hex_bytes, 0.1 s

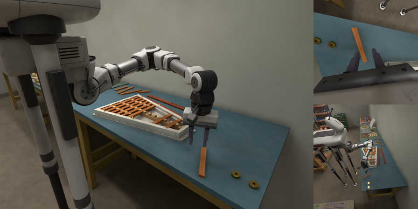R 145 373 540, 0 100 0, -95 0 31, 37. Base. Camera 468, 0 39 92, 100 1 0

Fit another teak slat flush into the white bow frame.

8407A6884800800800A91800800800
